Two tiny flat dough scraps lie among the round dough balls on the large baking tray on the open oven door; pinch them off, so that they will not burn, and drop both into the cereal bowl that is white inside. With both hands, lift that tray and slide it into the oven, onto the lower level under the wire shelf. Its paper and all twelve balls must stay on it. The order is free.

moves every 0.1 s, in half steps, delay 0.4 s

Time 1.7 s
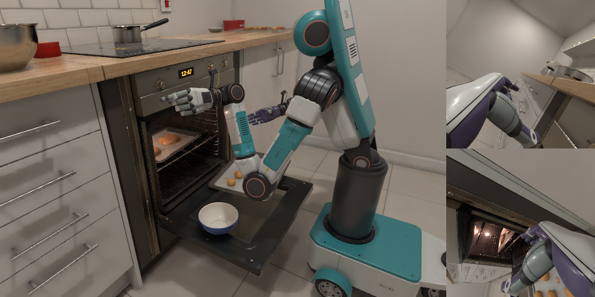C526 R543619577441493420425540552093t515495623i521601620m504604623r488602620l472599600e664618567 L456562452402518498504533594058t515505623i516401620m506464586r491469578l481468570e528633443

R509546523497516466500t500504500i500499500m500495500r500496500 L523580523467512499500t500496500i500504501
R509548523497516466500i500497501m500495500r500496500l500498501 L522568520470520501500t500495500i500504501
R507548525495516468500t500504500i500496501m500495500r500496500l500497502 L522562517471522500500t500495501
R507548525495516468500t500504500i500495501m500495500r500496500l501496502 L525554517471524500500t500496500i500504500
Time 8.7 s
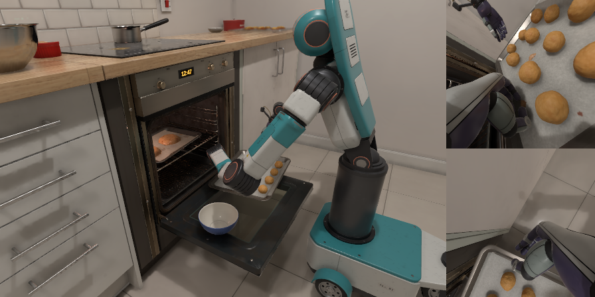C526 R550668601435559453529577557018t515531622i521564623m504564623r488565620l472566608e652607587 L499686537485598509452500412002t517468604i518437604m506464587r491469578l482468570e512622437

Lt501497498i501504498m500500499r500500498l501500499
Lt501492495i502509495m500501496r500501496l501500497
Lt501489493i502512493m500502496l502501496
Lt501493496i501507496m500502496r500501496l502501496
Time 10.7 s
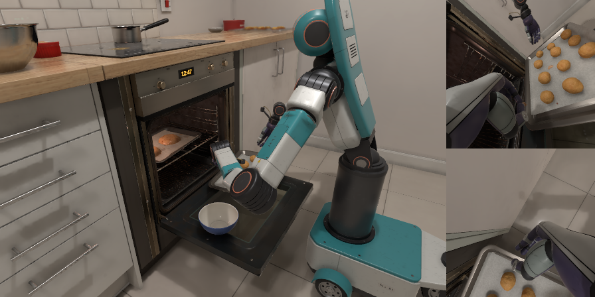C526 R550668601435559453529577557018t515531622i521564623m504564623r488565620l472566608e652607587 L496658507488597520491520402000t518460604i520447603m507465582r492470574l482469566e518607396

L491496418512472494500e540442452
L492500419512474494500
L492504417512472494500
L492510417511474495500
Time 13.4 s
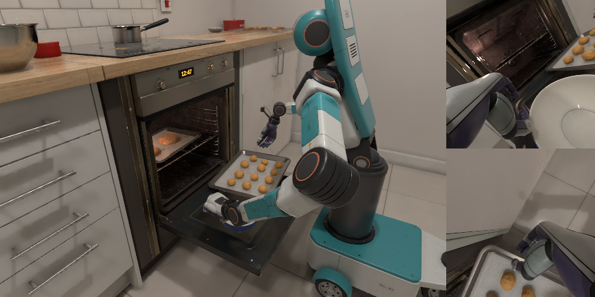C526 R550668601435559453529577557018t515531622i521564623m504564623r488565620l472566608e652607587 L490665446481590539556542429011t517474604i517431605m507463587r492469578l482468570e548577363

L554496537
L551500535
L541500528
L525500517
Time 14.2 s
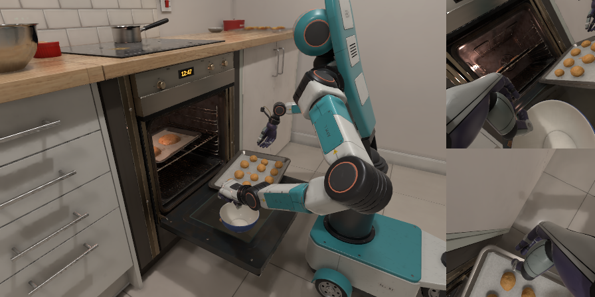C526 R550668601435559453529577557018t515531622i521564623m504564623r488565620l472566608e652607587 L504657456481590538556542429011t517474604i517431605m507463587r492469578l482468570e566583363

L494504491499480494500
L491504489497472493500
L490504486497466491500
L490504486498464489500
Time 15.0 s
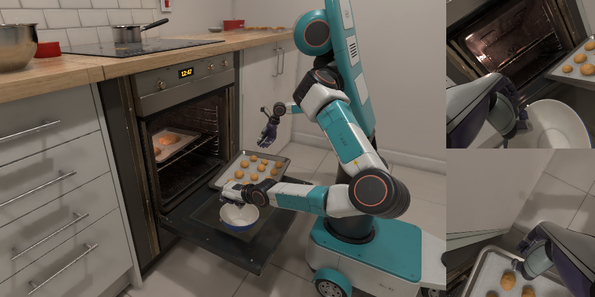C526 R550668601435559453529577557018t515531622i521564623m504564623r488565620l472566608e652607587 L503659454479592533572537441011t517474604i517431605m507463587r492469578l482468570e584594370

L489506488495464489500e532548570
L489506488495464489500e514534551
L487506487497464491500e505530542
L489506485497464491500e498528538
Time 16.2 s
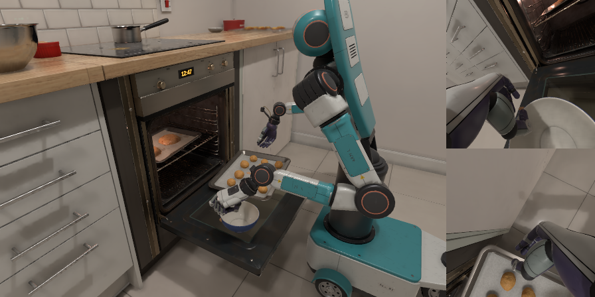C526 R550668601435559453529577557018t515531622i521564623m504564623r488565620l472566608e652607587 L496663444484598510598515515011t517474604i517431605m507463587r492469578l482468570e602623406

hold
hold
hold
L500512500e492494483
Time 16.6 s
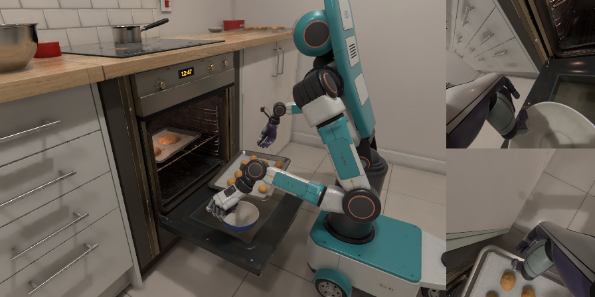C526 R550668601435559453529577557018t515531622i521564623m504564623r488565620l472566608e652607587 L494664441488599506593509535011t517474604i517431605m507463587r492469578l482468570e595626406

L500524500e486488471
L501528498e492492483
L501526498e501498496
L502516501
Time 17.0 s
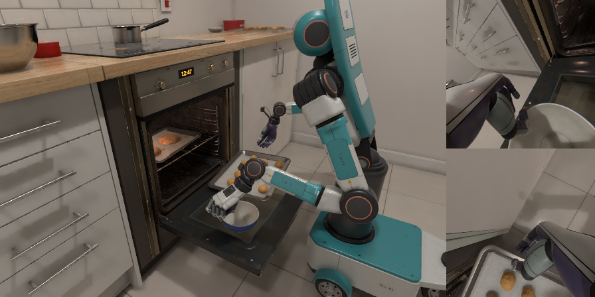C526 R550668601435559453529577557018t515531622i521564623m504564623r488565620l472566608e652607587 L494664441489599505593509537011t517474604i517431605m507463587r492469578l482468570e594627406

hold
hold
hold
hold
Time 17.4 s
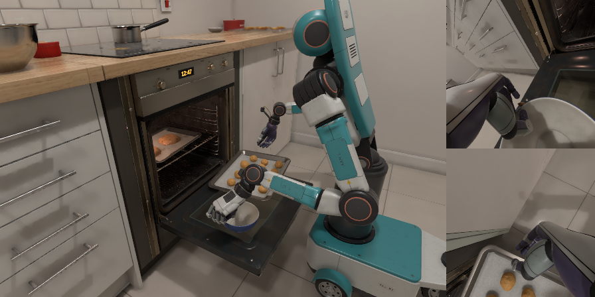C526 R550668601435559453529577557018t515531622i521564623m504564623r488565620l472566608e652607587 L494670441489599505593509537011t517474604i517431605m507463587r492469578l482468570e592625402

Lt500498500i500502500
Lt500495500i501505500
hold
Li501505499
Lt500498500i500505499
Li500505499
Lt500498500i500505499
Lt500497499
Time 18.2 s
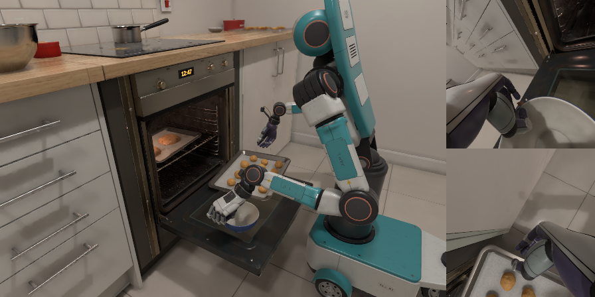C526 R550668601435559453529577557018t515531622i521564623m504564623r488565620l472566608e652607587 L494670441489599505593509537007t517471604i518434605m507463587r492469578l482468570e593625402

Lt500496500
Lt500496500
Lt500499499i500502499
Lt501496497i501506497m500501498r500501497l501500499
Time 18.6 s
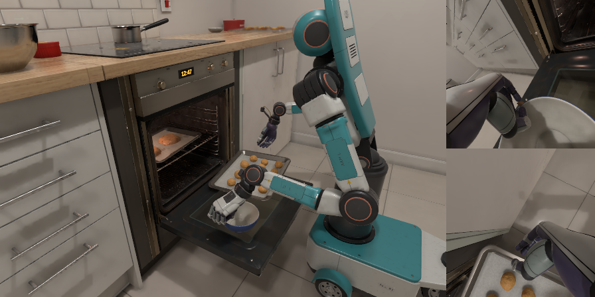C526 R550668601435559453529577557018t515531622i521564623m504564623r488565620l472566608e652607587 L494670441489599505593509537001t517468604i519441604m507463587r492469578l482468570e593625402

Lt501492495i502509494m500502496r500501496l502501496
Lt500498499i500498501m500500501r499500500l500499501
Lt500501502i499495503l500499502
Li499494503
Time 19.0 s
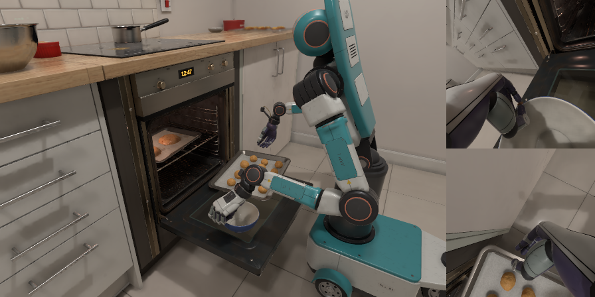C526 R550668601435559453529577557018t515531622i521564623m504564623r488565620l472566608e652607587 L494670441489599505593509537000t517464604i519442604m507463587r492469578l482468570e593625402

Li499497501
Lt500502502i500499500
Lt499502502i500501500
Lt499501502
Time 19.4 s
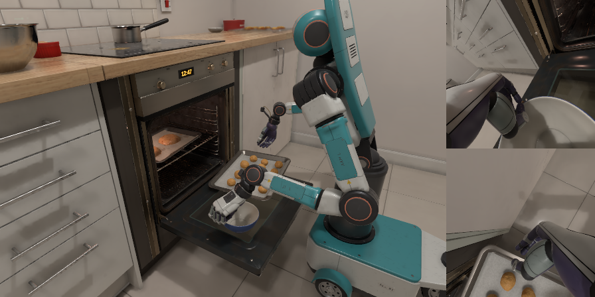C526 R550668601435559453529577557018t515531622i521564623m504564623r488565620l472566608e652607587 L494670441489599505593509537000t518461602i519444603m507464586r491469578l482468569e593625402

Lt500497501i501504499
Li501505499
Li501505498
Li500505498
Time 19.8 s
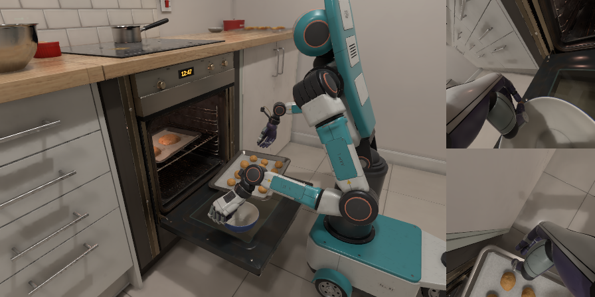C526 R550668601435559453529577557018t515531622i521564623m504564623r488565620l472566608e652607587 L494670441489599505593509537000t518461603i519441604m507464587r491469578l482468570e593625402

Lt500498500
L500500500t500503500i501505498
L500484500t501499498i501504497m500500499
L500468500t502489493i503512491m500501496r501501496l501501498
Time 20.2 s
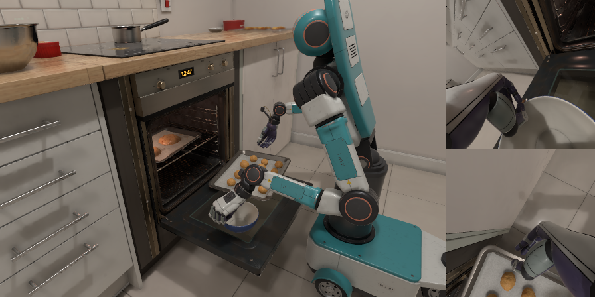C526 R550668601435559453529577557018t515531622i521564623m504564623r488565620l472566608e652607587 L494670441489599505593509537000t518459604i520445604m507464587r491469578l482468570e593625402

L508466503501506503500t503479485i504517484m500502496l502501496
L517476507499514504500t504478484i505518483m500502496r500501496
L528486512499524509500t503482487i504515487m500502496r500501496l502500496
L535496517498530511500t503486491i503511491m500502496r500501496l501501496
L540508520499532512500t502491495i502508494m500501496r500501496l501501496
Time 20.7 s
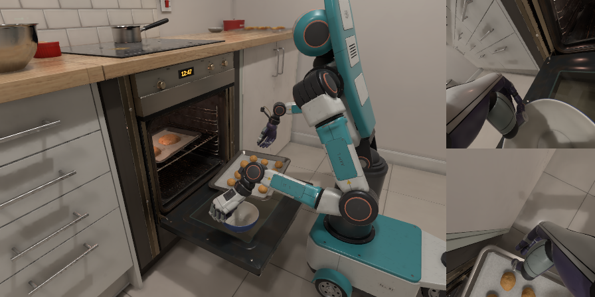C526 R550668601435559453529577557018t515531622i521564623m504564623r488565620l472566608e652607587 L494667441489599505593509537000t518460603i520448602m507464586r491469578l482468570e592625402

L540518520499534512500m500501496r500501496l501501496
L538528519499534512500t503488492i503510492m500501496r500501496l501500496
L534536518500532510500m500501496r500501496
L529534515502526508500t502489493i502509493m500501496r500501496l500500498e509478487
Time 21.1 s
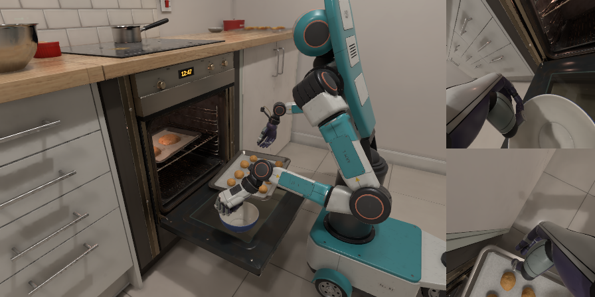C526 R550668601435559453529577557018t515531622i521564623m504564623r488565620l472566608e652607587 L499664444484599506597514521000t517458603i520449602m507466581r492470573l483469564e598619396

L520526509500520507500t502490494m500501496r500500496l500500498e507484490
L511514505m500500496r500500496l500499499e505492493
Ll500499499e501498498
L500500500m500499498r500500497
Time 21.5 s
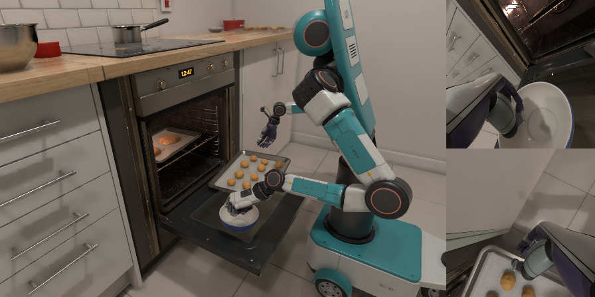C526 R550668601435559453529577557018t515531622i521564623m504564623r488565620l472566608e652607587 L507669448478597510597523496000t516458603i520449602m507468576r492471569l484470559e604610391

hold
hold
hold
hold
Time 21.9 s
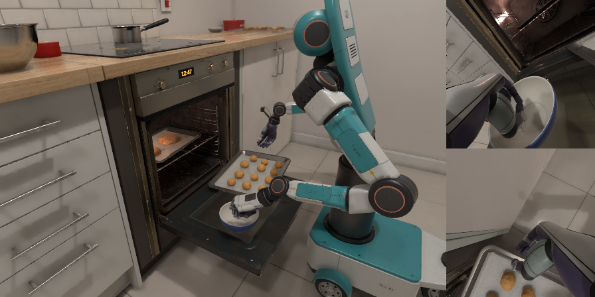C526 R550668601435559453529577557018t515531622i521564623m504564623r488565620l472566608e652607587 L510673450476596512596526487000t516458603i520449602m507468571r492472565l483469556e605608390

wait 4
Lt503492495i502507495m500500501r500499500l500500502
Lt502500498i500498499m500500505r499499504l501500506
Lt501511501i498487503m499498512r499499506l500499510
Lt500514502i497482504m499497513r499498511
Lt500511501l500500505
Lt500507502m500498506r500499506l500500503
Lt500503500i500498500m500499503r500499503l500499505
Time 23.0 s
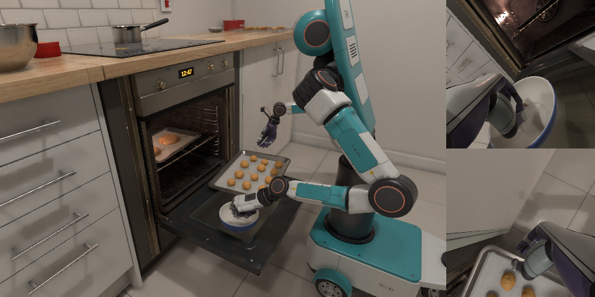C526 R550668601435559453529577557018t515531622i521564623m504564623r488565620l472566608e652607587 L510673450476596512596526488000t517459603i520449602m507467572r492471566l483469558e605608390

hold
Lt500501499
hold
hold
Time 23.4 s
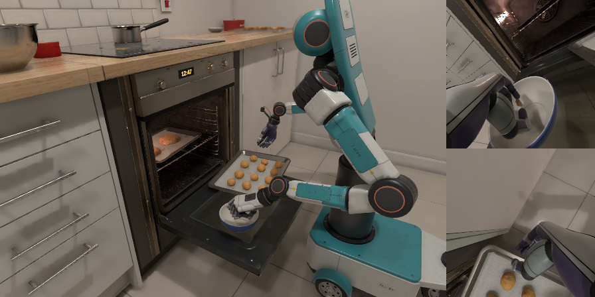C526 R550668601435559453529577557018t515531622i521564623m504564623r488565620l472566608e652607587 L510673450476596512596526488008t517471604i517432606m506465584r491469576l483469566e605608390

Ll500500501
hold
hold
hold
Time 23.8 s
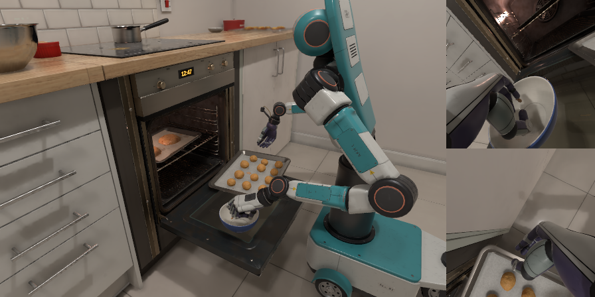C526 R550668601435559453529577557018t515531622i521564623m504564623r488565620l472566608e652607587 L510673450476596512596526488011t517474604i518431605m506464586r491468579l482468570e605608390

hold
hold
hold
hold
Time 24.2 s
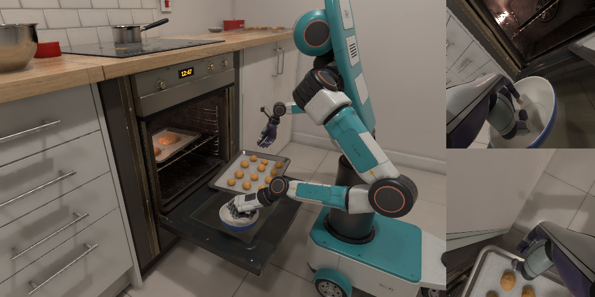C526 R550668601435559453529577557018t515531622i521564623m504564623r488565620l472566608e652607587 L510673450476596512596526488011t517474604i518431605m506464586r491468579l482468570e605608390

hold
hold
hold
hold
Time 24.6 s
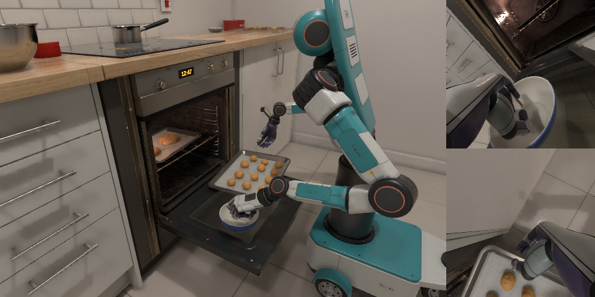C526 R550668601435559453529577557018t515531622i521564623m504564623r488565620l472566608e652607587 L510673450476596512596526488011t517474604i518431605m506464586r491468579l482468570e605608390

hold
hold
hold
hold
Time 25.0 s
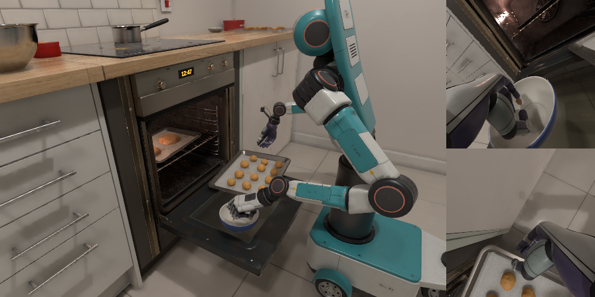C526 R550668601435559453529577557018t515531622i521564623m504564623r488565620l472566608e652607587 L510673450476596512596526488011t517474604i518431605m506464586r491468579l482468570e605608390

hold
hold
hold
hold
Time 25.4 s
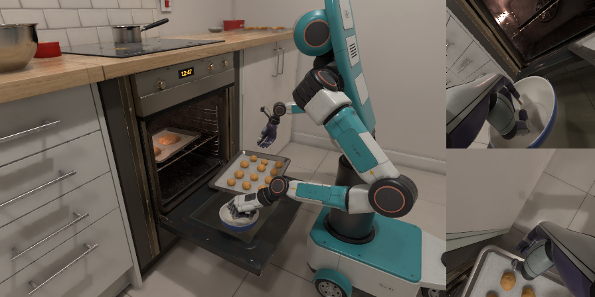C526 R550668601435559453529577557018t515531622i521564623m504564623r488565620l472566608e652607587 L510673450476596512596526488011t517474604i518431605m506464586r491468579l482468570e605608390

hold
hold
hold
hold
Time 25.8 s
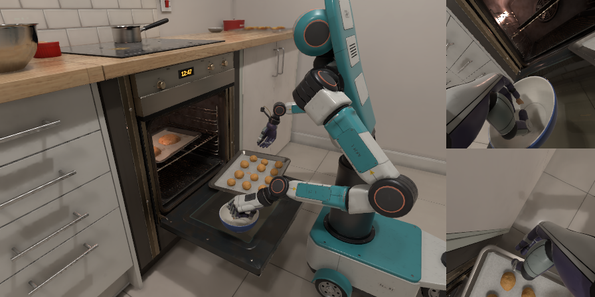C526 R550668601435559453529577557018t515531622i521564623m504564623r488565620l472566608e652607587 L510673450476596512596526488011t517474604i518431605m506464586r491468579l482468570e605608390

hold
hold
hold
hold
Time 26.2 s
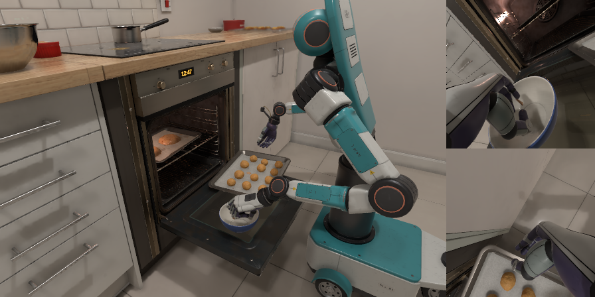C526 R550668601435559453529577557018t515531622i521564623m504564623r488565620l472566608e652607587 L510673450476596512596526488011t517474604i518431605m506464586r491468579l482468570e605608390

hold
hold
hold
hold
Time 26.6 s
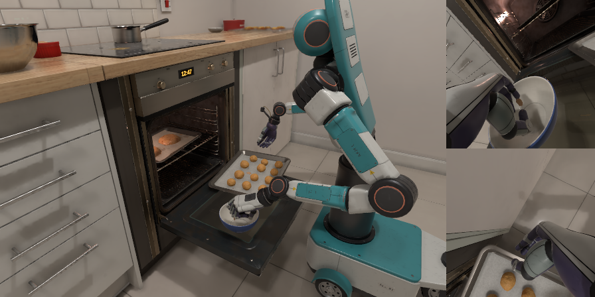C526 R550668601435559453529577557018t515531622i521564623m504564623r488565620l472566608e652607587 L510673450476596512596526488011t517474604i518431605m506464586r491468579l482468570e605608390

hold
hold
hold
hold
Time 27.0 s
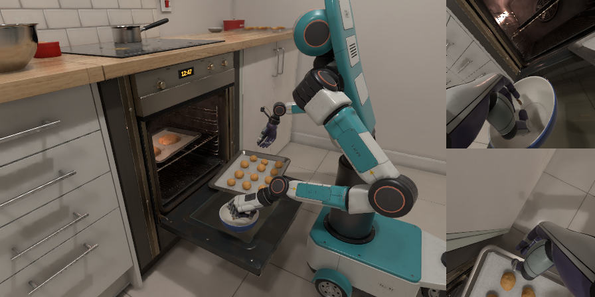C526 R550668601435559453529577557018t515531622i521564623m504564623r488565620l472566608e652607587 L510673450476596512596526488011t517474604i518431605m506464586r491468579l482468570e605608390

hold
hold
hold
hold
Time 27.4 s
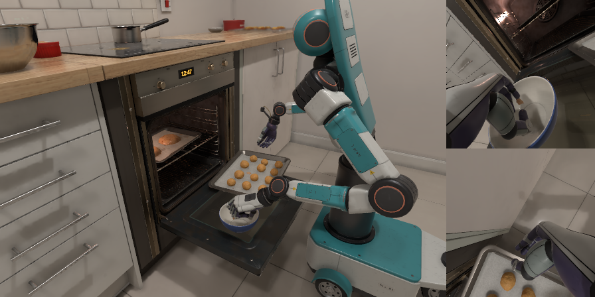C526 R550668601435559453529577557018t515531622i521564623m504564623r488565620l472566608e652607587 L510673450476596512596526488011t517474604i518431605m506464586r491468579l482468570e605608390

hold
hold
hold
hold
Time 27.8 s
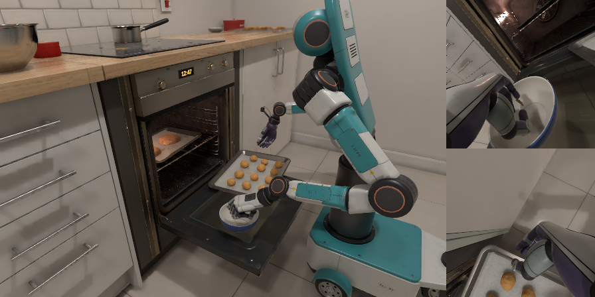C526 R550668601435559453529577557018t515531622i521564623m504564623r488565620l472566608e652607587 L510673450476596512596526488011t517474604i518431605m506464586r491468579l482468570e605608390

hold
hold
L490512500496506495500
L480526501494510491500
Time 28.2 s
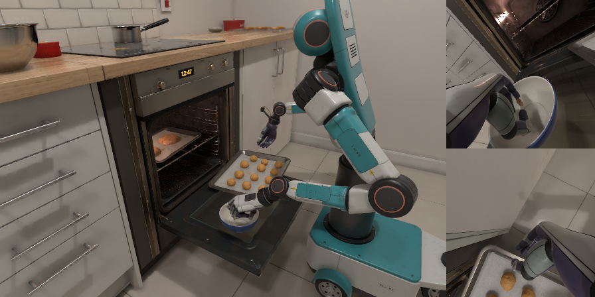C526 R550668601435559453529577557018t515531622i521564623m504564623r488565620l472566608e652607587 L510673450476596512596526488011t517474604i518431605m506464586r491468579l482468570e605608390

L479530502494508491500
L483524503496504495500
L484522501497502498500
L489518502498502499500
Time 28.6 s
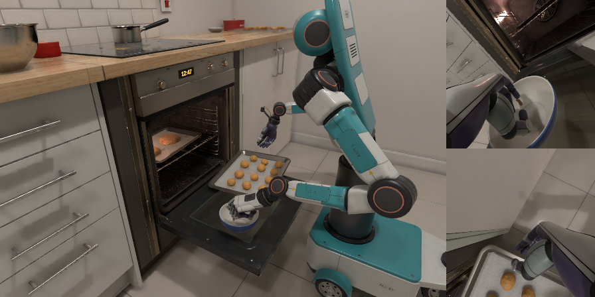C526 R550668601435559453529577557018t515531622i521564623m504564623r488565620l472566608e652607587 L509674450477597511596524486011t517474604i518431605m506464586r491468579l482468570e602609388

L502500501
L517478497
L519460496
L516452499
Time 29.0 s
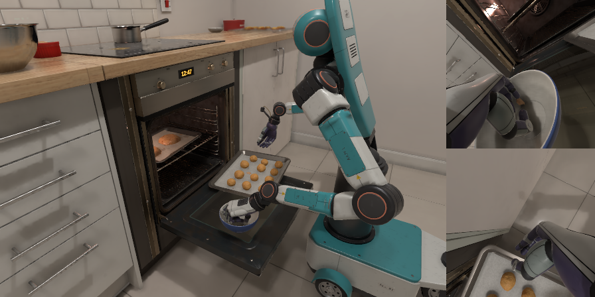C526 R550668601435559453529577557018t515531622i521564623m504564623r488565620l472566608e652607587 L505680450482598509596519481011t517474604i518431605m506464586r491468579l482468570e594612386

L511452498
L508458498
L506474499e497486486
hold
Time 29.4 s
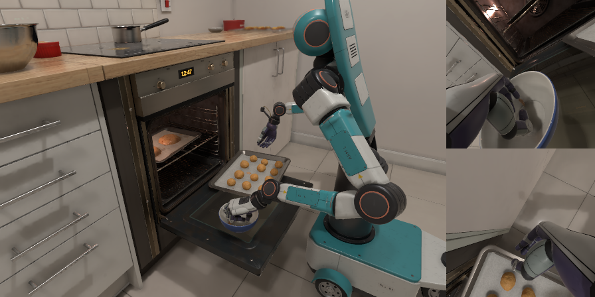C526 R550668601435559453529577557018t515531622i521564623m504564623r488565620l472566608e652607587 L507677450482598509596519480011t517474604i518431605m506464586r491468579l482468570e595610385

hold
hold
L504480527498502499500
L510462556497504498500
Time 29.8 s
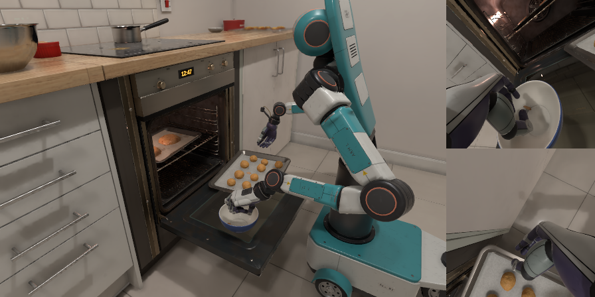C526 R550668601435559453529577557018t515531622i521564623m504564623r488565620l472566608e652607587 L509668449482598509596519480011t517474604i518431605m506464586r491468579l482468570e596605382

L517468582494504498500
L521486600492506497500
L520496608491508496500e478580582
L520502608491510496500e475574590
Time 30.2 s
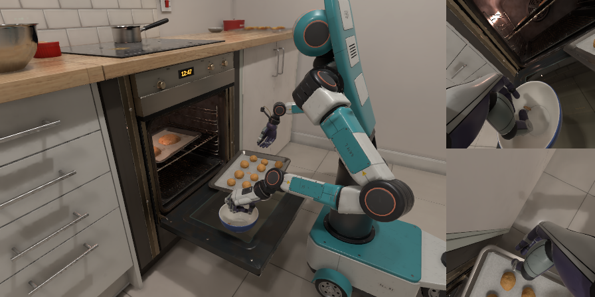C526 R550668601435559453529577557018t515531622i521564623m504564623r488565620l472566608e652607587 L510668450483598508596519480011t517474604i518431605m506464586r491468579l482468570e595606382

L523504608491510496500e483568600
L522504610491508496500e468560597
L521504611491508496500e433552583
L522504610492510494500e411544577
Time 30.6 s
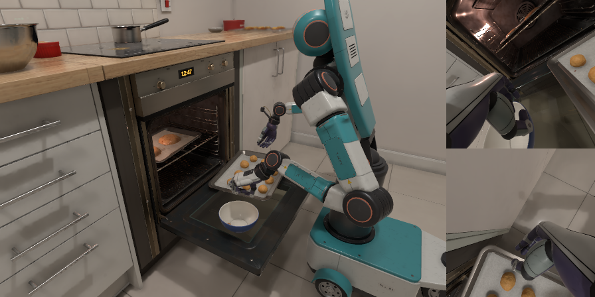C526 R550668601435559453529577557018t515531622i521564623m504564623r488565620l472566608e652607587 L514662472485599503596516475011t517474604i518431605m506464586r491468579l482468570e592621396

L523506608492510494500e406536581
L523506608491508496500e406528588
L521510607491508496500e429518597
L520516606492508494500e466510603
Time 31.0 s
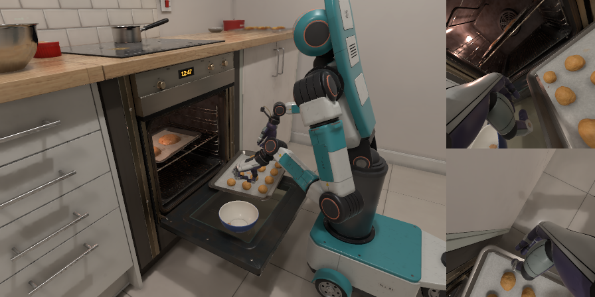C526 R550668601435559453529577557018t515531622i521564623m504564623r488565620l472566608e652607587 L518664496487599497594511468011t517474604i518431605m506464586r491468579l482468570e583635416

L521526604493508495500e493502599
L520534598495506497500e500498592
L517534585495506497500e492494575
L514528565e474492555
